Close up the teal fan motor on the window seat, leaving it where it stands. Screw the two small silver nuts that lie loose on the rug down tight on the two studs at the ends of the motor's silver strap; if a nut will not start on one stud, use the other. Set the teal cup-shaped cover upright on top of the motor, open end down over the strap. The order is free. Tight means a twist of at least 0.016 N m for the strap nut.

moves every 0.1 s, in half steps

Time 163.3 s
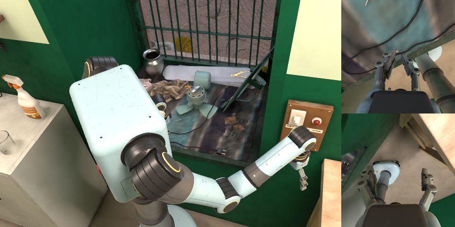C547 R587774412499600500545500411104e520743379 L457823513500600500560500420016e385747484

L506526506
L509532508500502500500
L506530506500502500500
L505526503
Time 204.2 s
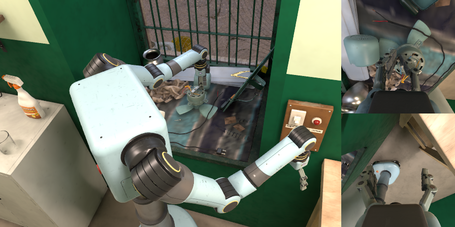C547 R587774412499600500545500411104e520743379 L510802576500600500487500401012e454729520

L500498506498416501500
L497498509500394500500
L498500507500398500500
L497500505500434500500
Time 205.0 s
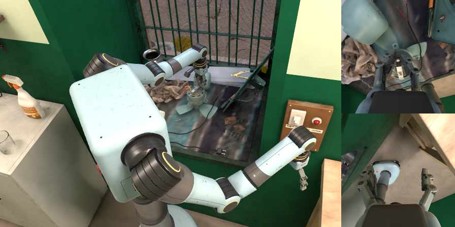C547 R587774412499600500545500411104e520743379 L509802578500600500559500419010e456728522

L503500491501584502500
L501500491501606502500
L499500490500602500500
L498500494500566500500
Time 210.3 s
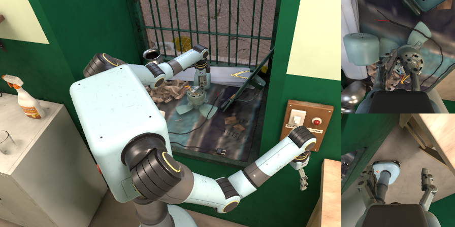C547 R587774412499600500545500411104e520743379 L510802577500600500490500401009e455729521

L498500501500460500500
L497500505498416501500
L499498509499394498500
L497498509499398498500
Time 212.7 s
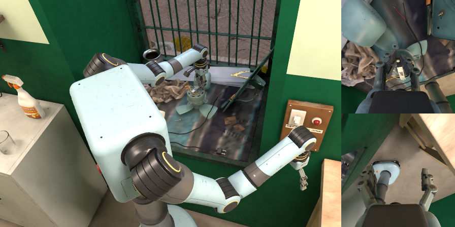C547 R587774412499600500545500411104e520743379 L510802578500600500546500411010e456727521

L503498491500606500500
L501498491500602500500
L500498494502566499500
L499498498500518500506
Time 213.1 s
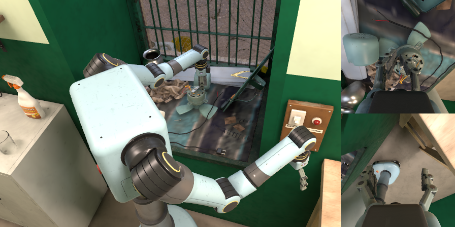C547 R587774412499600500545500411104e520743379 L510802576500600500490500401010e455729521

L499498503500460500500
L498498507500416500500
L496500508500394500500
L496500508499398498500
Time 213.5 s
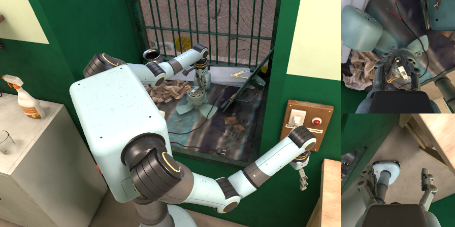C547 R587774412499600500545500411104e520743379 L510802578500600500546500411016e456728521

L497498505499434498500
L498498501500474500493
hold
L501500497500508500500
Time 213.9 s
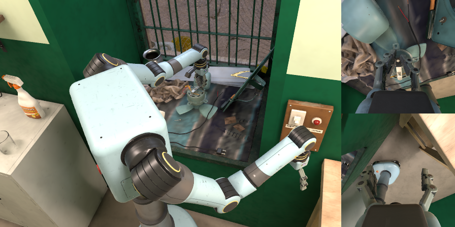C547 R587774412499600500545500411104e520743379 L509802578500600500563500422010e456728521

L503500497500546500500
L504500492500584500500
L501500491500604500500
L499500490501602502500
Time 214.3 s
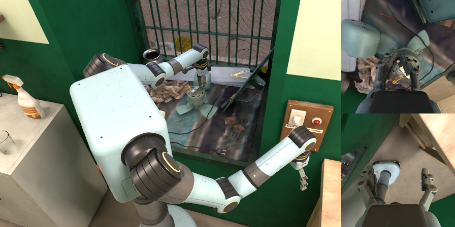C547 R587774412499600500545500411104e520743379 L510802577500600500509500400008e456728521

L498500492501566502500
L499500496500518500508
L498500501500460500500
L497500505500416500500
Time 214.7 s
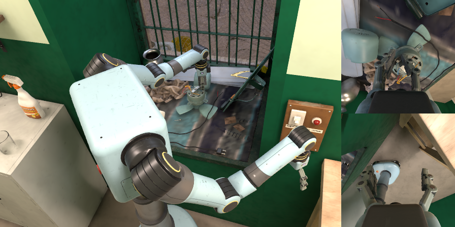C547 R587774412499600500545500411104e520743379 L510803576500600500509500400016e456729521

L497498509499394498500
L496498508499398498500
L497498505499434498500
L499498503500474500500
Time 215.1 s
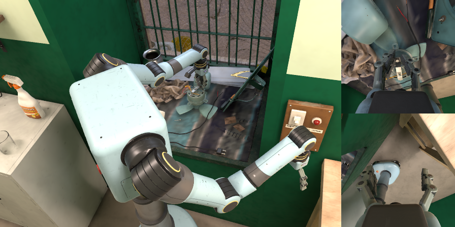C547 R587774412499600500545500411104e520743379 L510802578500600500563500422016e456728521

hold
hold
hold
hold
L498498501500500500493
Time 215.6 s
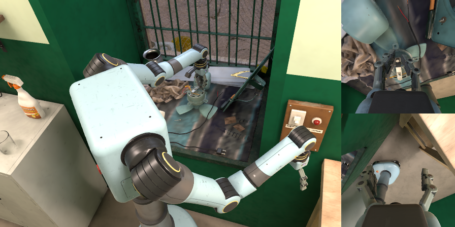C547 R587774412499600500545500411104e520743379 L510802578500600500563500422016e456728521

hold
L498500501500508500500
L501500496500544500500
L502500493500584500500
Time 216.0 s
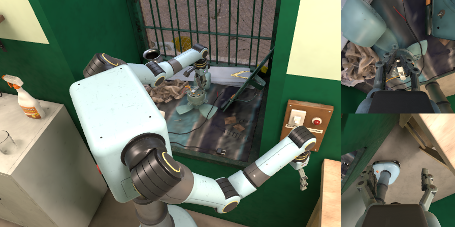C547 R587774412499600500545500411104e520743379 L510802578500600500546500411010e456728521

L501500491500604500500
L500500492500602500500
L500500494500566500500
L499500498500518500506
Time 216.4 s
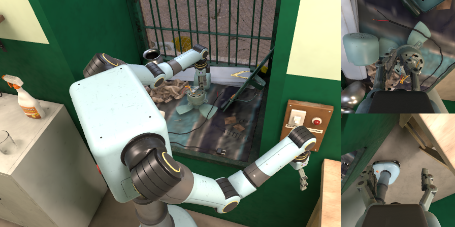C547 R587774412499600500545500411104e520743379 L510802576500600500490500401010e455729521

L499500503500460500500
L498498507500416500500
L499498509500394500500
L496498508500398500500
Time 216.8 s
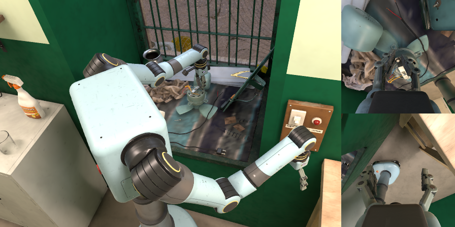C547 R587774412499600500545500411104e520743379 L510802578500600500546500411016e456728521

L497498505500434500500
L498498501500474500493
hold
L499500498500508500500
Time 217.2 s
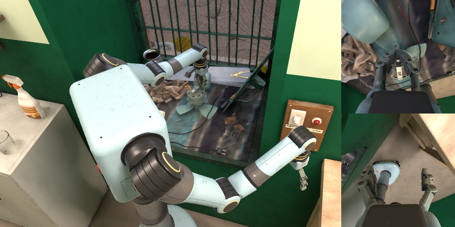C547 R587774412499600500545500411104e520743379 L509802578500600500563500422010e456727522

L501500497500546500500
L502500493500584500500
L503500491500604500500
L501500491500602500500
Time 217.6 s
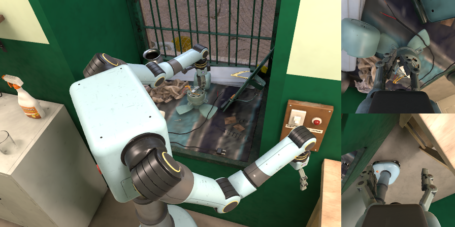C547 R587774412499600500545500411104e520743379 L510802577500600500509500400010e456728521

L500500494500566500500
L497500499500518500506
L499500503500460500500
L498500507500416500500
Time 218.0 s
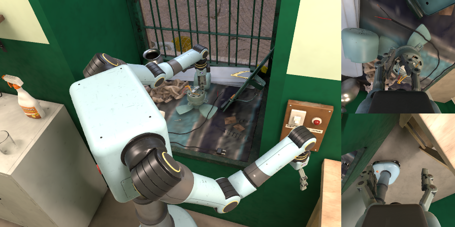C547 R587774412499600500545500411104e520743379 L510803577500600500509500400016e456728521

L498498507500394500500
L496498508500398500500
L497498505499434498500
L499498503499474498493
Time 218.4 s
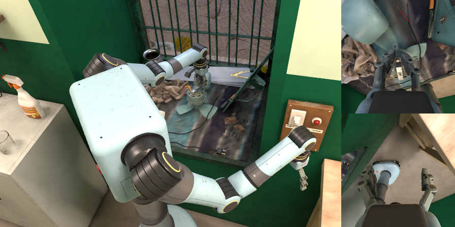C547 R587774412499600500545500411104e520743379 L509802578500600500563500422016e456727522

L498498501500496500500
L499498498500508500500
L503500495500546500500
L501500491501584502500
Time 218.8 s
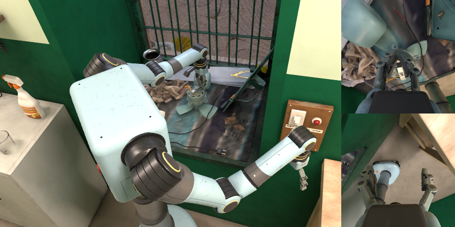C547 R587774412499600500545500411104e520743379 L510802578500600500546500411008e456727522

L501500489501604502500
L499500490500602500500
L498500492500568500500
L497500497500520500507
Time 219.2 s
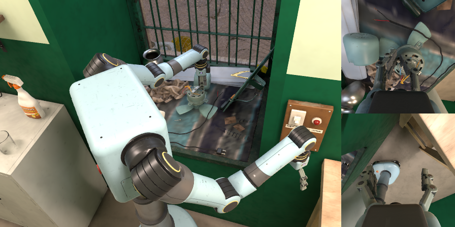C547 R587774412499600500545500411104e520743379 L510802577500600500490500401009e455729521

L498500501500462500500
L498498507500416500500
L499498509500394500500
L496498508497398499500
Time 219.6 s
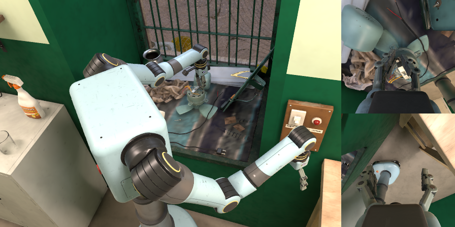C547 R587774412499600500545500411104e520743379 L510803578500600500546500411016e456728521

L497498505499434498500
L499498503500474500493
hold
L501498497500508500500
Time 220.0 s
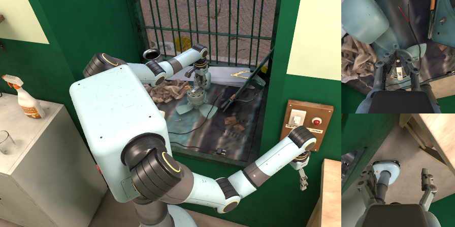C547 R587774412499600500545500411104e520743379 L509802578500600500563500422010e456727522

L501498496500544500500
L502498493500584500500
L501498491500606500500
L501498491502602499500
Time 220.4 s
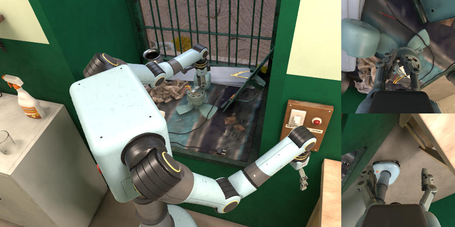C547 R587774412499600500545500411104e520743379 L510802577500600500509500400010e456728521

L500498494502566499500
L499498498500518500506
L499498503500460500500
L498498507500416500500
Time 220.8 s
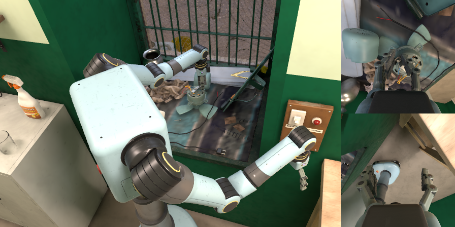C547 R587774412499600500545500411104e520743379 L510802577500600500509500400016e455729521

L497500509498394501500
L497500509498398501500
L497500505500434500500
L498498501500474500493
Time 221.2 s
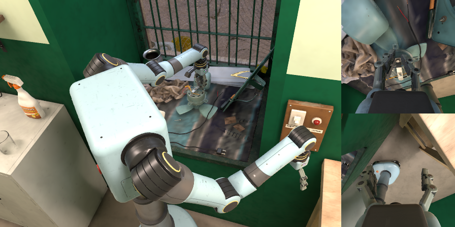C547 R587774412499600500545500411104e520743379 L509803578500600500563500422016e457727522

hold
L499498498500508500500
L501500496502546499500
L502500493502584499500
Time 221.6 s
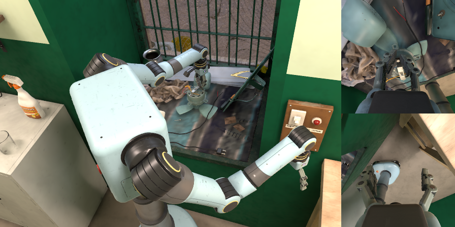C547 R587774412499600500545500411104e520743379 L510802578500600500545500411010e456728521

L501500491500604500500
L501500489501602502500
L500500494500566500500
L499500498500518500506
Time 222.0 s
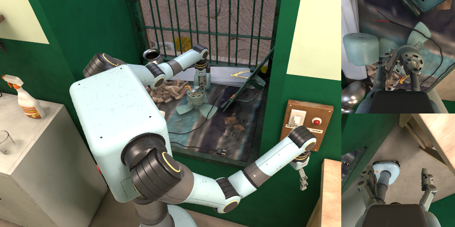C547 R587774412499600500545500411104e520743379 L510802576500600500490500401010e455729521

L499500503500460500500
L500500506500416500500
L496498508499394498500
L496498508499398498500
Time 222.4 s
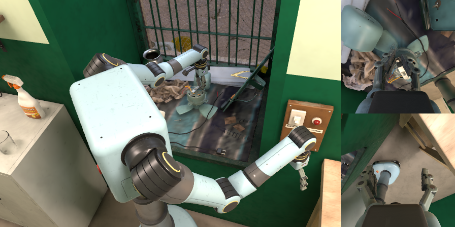C547 R587774412499600500545500411104e520743379 L509802578500600500547500411016e456728521

L497498505500436500500
L499498503498474501500
hold
L500500500500500500500
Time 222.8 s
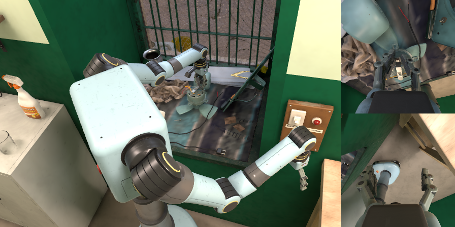C547 R587774412499600500545500411104e520743379 L509802578500600500563500423016e456727522

L499500498
hold
hold
L498498501
L496498501500500500493
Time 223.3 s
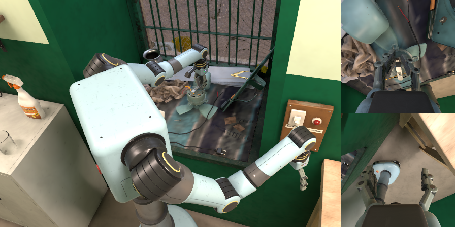C547 R587774412499600500545500411104e520743379 L509802578500600500563500422016e456727522

hold
L499500498500508500500
L503500495500544500500
L504500492500584500500
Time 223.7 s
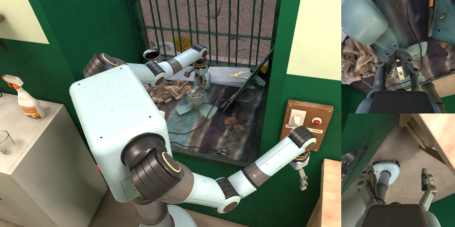C547 R587774412499600500545500411104e520743379 L509802578500600500553500415010e456728522

L501500491502604499500
L501500489502602499500
L500500494500566500500
L499500498500518500506
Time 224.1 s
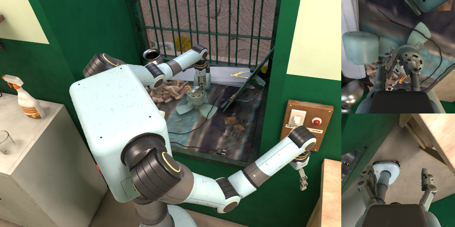C547 R587774412499600500545500411104e520743379 L510802576500600500491500400010e455729521

L499500503500460500500
L498500507500416500500
L499498509498394501500
L496498508498398501500
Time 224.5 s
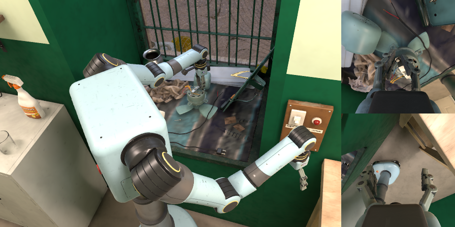C547 R587774412499600500545500411104e520743379 L509803577500600500538500407016e456728521

L497498505500434500500
L498498501502474499493
hold
L499500498500508500500
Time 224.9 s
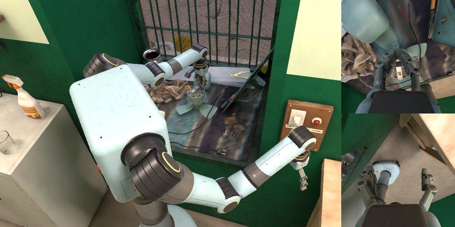C547 R587774412499600500545500411104e520743379 L509802578500600500563501423011e456728521

L503500497500546500500
L504500492500584500500
L501500491500604500500
L500500492500602500500
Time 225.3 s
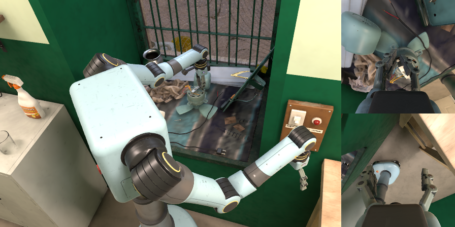C547 R587774412499600500545500411104e520743379 L510802577500600500519500402010e455728521

L498500494500566500500
L499500498500518500506
L499500503500460500500
L499498504500416500500
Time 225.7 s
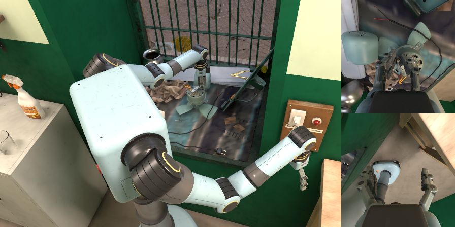C547 R587774412499600500545500411104e520743379 L510803576500600500501500400016e455729521

L499498509500394500500
L496498508499398498500
L495500506499434498500
L498498501500474500493
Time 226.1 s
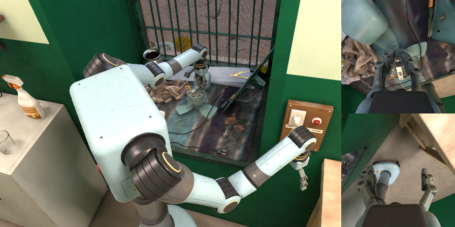C547 R587774412499600500545500411104e520743379 L509803578500600500562500421016e455728521

hold
L501498497500508500500
L503500497500546500500
L502498493500584500500
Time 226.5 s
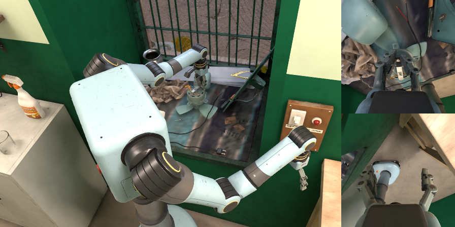C547 R587774412499600500545500411104e520743379 L509803578500600500553500415010e456728521

L501498491500604500500
L500498492500602500500
L500498494500566500500
L499498498500518500506
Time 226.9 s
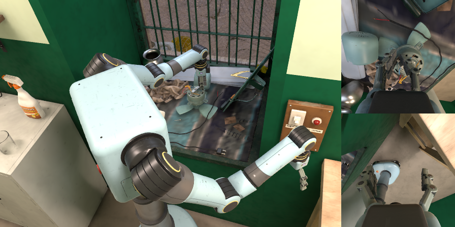C547 R587774412499600500545500411104e520743379 L510803576500600500494500400010e455729521

L499498503500460500500
L498498507500416500500
L498500507500396500500
L496500508500398500500
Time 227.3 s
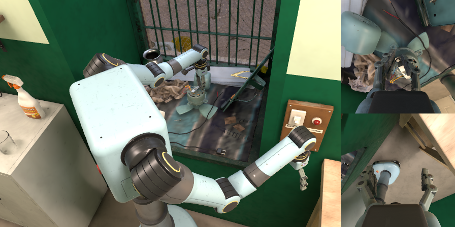C547 R587774412499600500545500411104e520743379 L510802577500600500538500407016e456728521

L497500503500434500500
L499498503500474500493
hold
L500498500500508500500
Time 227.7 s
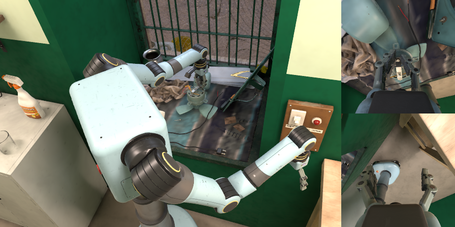C547 R587774412499600500545500411104e520743379 L509803578500600500563500422011e456728521

L501498496500544500500
L503498491500584500500
L503498489500606500500
L501500491500602500500
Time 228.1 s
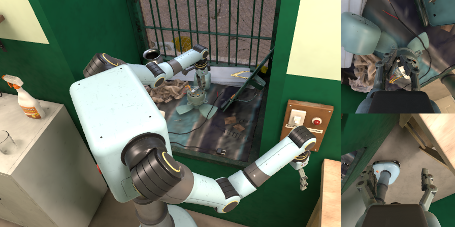C547 R587774412499600500545500411104e520743379 L510803577500600500518500402010e456729521

L498500494500564500500
L499498496500518500506
L499498503500460500500
L498498507500416500500
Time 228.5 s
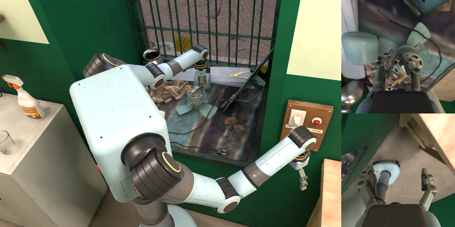C547 R587774412499600500545500411104e520743379 L510803576500600500501500400016e455729521

L497498509500394500500
L496500508500398500500
L497500505500434500500
L498498501499474498493
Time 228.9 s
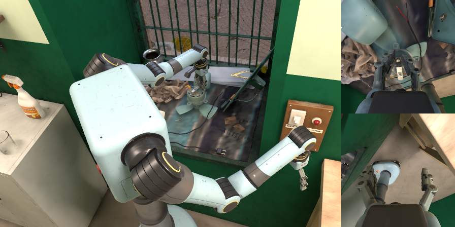C547 R587774412499600500545500411104e520743379 L509803578500600500562500421016e456728521

hold
L499500498500508500500
L503500497500546500500
L504500492500584500500
